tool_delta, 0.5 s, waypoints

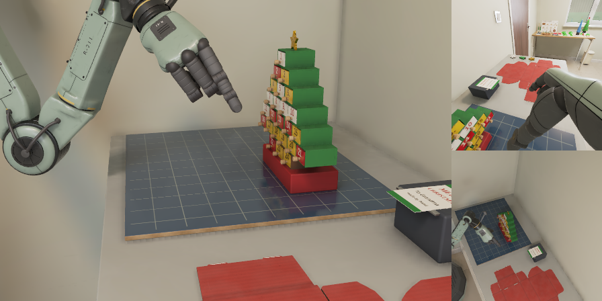R -3 150 753, 56 82 11, 19 0 -98, 83, tips 19 -13 147, 19 125 148, 7 52 90, -13 48 80. Base. Camera 363, 0 31 95, 100 1 0

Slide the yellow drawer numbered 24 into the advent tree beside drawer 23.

done
